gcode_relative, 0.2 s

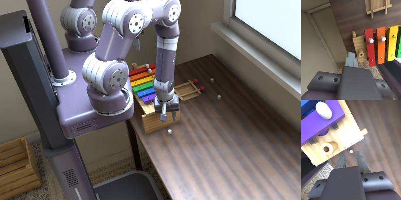R 292 -48 814, 10 20 -98, 94 -34 3, 36. L 309 343 932, 0 0 -100, -43 -90 0, 0. Base. Camera -45 -948 1743, 22 73 -65, 93 -37 -10

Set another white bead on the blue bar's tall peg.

T1 G91 G1 X-0.2 Y0.2 Z-20.5 A3.0 B-0.1 C3.4 S36.0
T2 G91 G1 X0.3 Y0.0 Z-0.1
